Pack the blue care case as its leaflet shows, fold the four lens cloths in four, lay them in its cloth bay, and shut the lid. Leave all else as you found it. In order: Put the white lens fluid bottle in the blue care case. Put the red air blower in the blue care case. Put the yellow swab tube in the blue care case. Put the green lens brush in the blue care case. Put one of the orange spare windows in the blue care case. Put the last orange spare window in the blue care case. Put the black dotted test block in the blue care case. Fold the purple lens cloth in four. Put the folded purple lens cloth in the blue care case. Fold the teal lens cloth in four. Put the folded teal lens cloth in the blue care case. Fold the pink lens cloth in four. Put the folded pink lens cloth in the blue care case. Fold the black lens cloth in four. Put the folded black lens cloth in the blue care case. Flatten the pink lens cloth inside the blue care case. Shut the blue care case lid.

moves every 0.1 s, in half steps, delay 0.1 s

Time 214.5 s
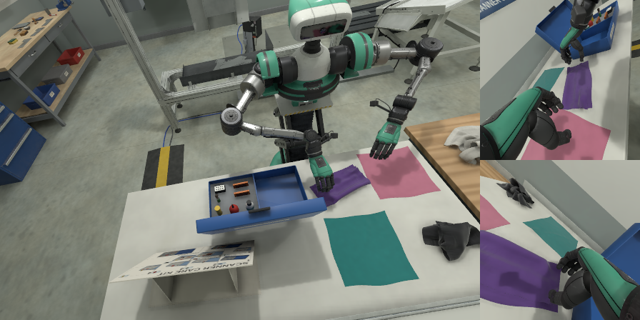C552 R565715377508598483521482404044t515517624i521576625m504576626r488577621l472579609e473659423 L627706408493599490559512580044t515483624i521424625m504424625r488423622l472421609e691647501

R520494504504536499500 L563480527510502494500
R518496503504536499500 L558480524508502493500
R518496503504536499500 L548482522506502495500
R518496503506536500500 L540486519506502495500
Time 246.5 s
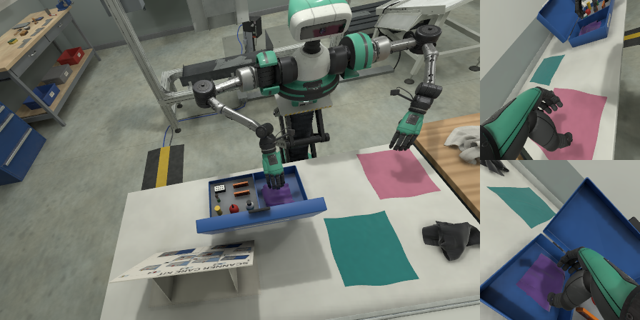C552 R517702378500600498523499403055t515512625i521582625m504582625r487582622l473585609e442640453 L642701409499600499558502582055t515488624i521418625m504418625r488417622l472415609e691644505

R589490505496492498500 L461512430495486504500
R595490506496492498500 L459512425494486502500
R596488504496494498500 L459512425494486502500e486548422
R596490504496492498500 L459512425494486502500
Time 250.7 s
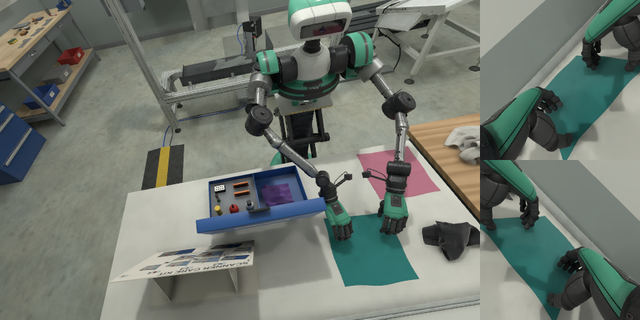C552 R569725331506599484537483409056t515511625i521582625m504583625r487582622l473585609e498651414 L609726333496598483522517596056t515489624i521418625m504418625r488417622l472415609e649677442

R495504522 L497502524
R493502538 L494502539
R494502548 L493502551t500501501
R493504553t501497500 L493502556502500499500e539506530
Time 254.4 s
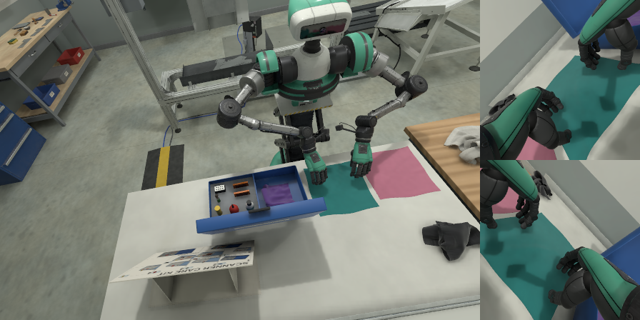C552 R560723388502600494539494408043t515518624i521575625m504576625r488574622l472576609e469646424 L600723392499600494523506597042t515481624i521425625m504424625r488427622l472425609e675679469

R506500452511496504500t500506500i500497500m500498500r500501500 L507500449510500497500t499500500i500499500m500501500
R506500455510496502500t500499500i500502500m500501500l500501500 L506502452510500497500r500499500
R504504459507496502500 L506506458509500498500i500499500
R502512475504498502500 L503514473t500501500
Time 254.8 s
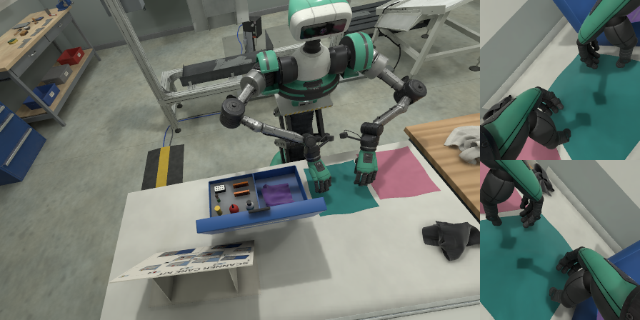C552 R561723379499600501542501409040t515520624i521575625m504575625r488576622l472578609e473645422 L601724383500600501523499597042t515481624i521425625m504425625r488424622l472423609e671680462

R501520489 L502518487
R500520500 L502520499500500500500
R500514500 L500514500
hold
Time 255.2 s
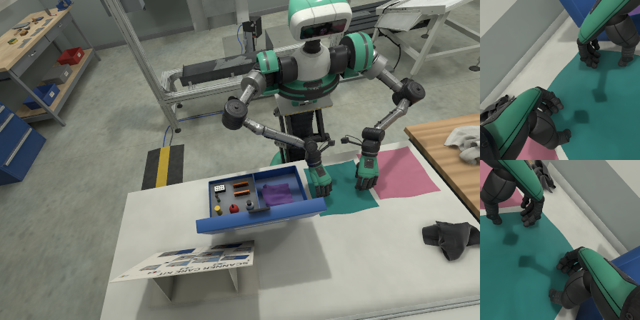C552 R561727378499600502542502409042t515519624i521575625m504575625r488576622l472578609e474646421 L602728381500600502523498597042t515482624i521425625m504425625r488424622l472423609e670681462

hold
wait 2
R498504501 L500502500497500500500
R498504501498500501500
hold
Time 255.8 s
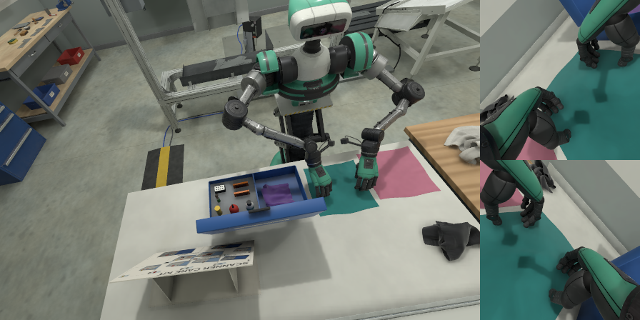C552 R561727378499600501542501409041t515519624i521575625m504575625r488576622l472578609e474646421 L602728381500600501523499597042t515482624i521425625m504425625r488424622l472423609e670681462

R498504501500500500500
hold
hold
hold
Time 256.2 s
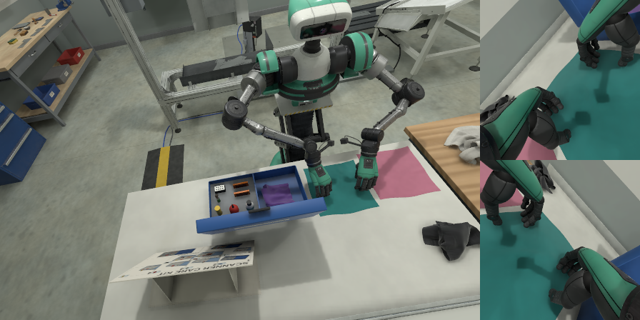C552 R561727378499600500542501409042t515518625i521575626m504575625r488576622l472578609e474647421 L602728381500600500523500597042t515482624i521425625m504425625r488424622l472423609e670681462

Ri500501500
hold
Rt500499501i500501501 L500502500
R500502500
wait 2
Ri500502500
Rt500507499i500494499m500495500r500494500l500495500 Lt500495500i500505500m500505500r500506500l500505500
Rt500512499m500489500r500489500l500489500 Lt500490500i500510500m500511500r500511500l500510500
R498504501t500508500i500490500m500489500r500490500l500489500 Lt500489500i500511500m500511500r500510500l500510500
Rt500504500i500496500m500495500l500495500 Lt501497500i500501500m500500499r500504500l500504500
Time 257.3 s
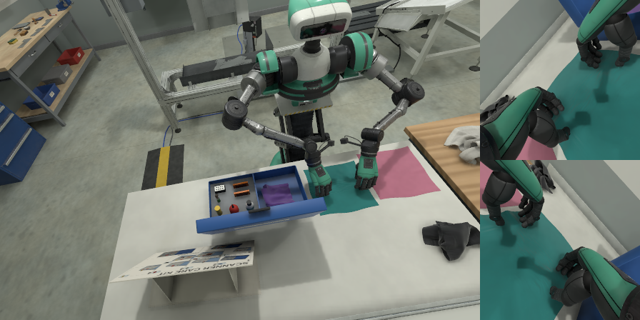C552 R561727378499600500542501409026t515527624i521569625m504566625r488566622l472568609e474647421 L602728381500600500523500597025t515474624i521433625m504434625r488434622l472431610e670681462

Rt500503500i500495500m500497500l500498500 Lt501492498i500504499m500501499r500504500l500504500
Rt500503499i500498499r500496500l500496500 Lt501487497i500507498m500503499r500504500l500504500
Rt501509498i500495499m500497499r500496500l500495500
Rt501513496i499493498m500496498r500496500
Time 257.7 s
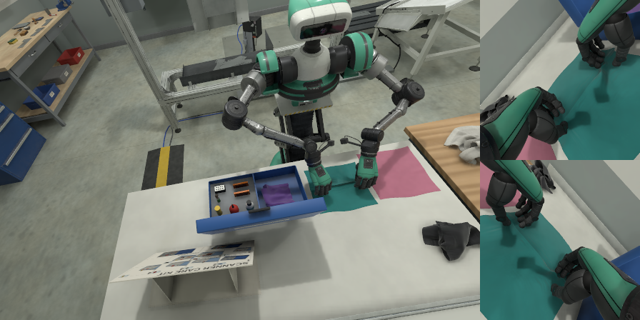C552 R561727378499600500543501409018t515531624i521565625m504563625r488562622l472563609e474647421 L602728381500600501523499597009t516462622i521439624m504437624r488438622l472436609e670681462

Rt501512497 Lt500496499i499503500m500502500r500502500l500502500
Ri500495499m500497500r500498500l500498500 L500500500i499503500m500502500r500502500l500502500
R500502500t500502500i500498500 Lm500502500r500503500l500503500
Rt500499500r500498500l500498500 Lm500502500
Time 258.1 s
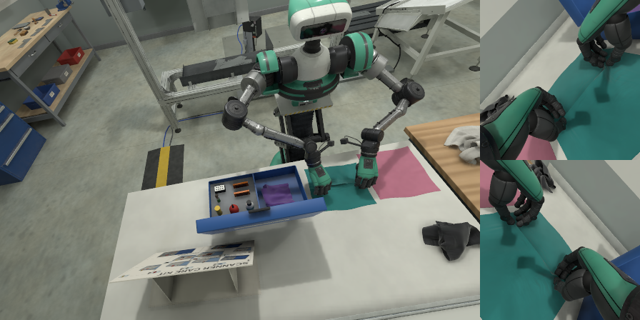C552 R561727378499600500542501409002t516542621i521558624m504559624r488559622l472560609e474647421 L602728381500600501523499597003t516458621i520442624m504439624r488441622l472439609e670681462

Rt500497501r500498500l500498500 L500502500t500503502i500499501r500502500l500502500
Rt499496502i500501501r500498500 Lt500505502m500500501l500502500
Rt499495502i500502501m500501501 Lt500505502i501498501r500502500
Rr500499500l501499500 Lt500504501m500500501l500502500
R500504500t500497501m500500501r500498500l501498500
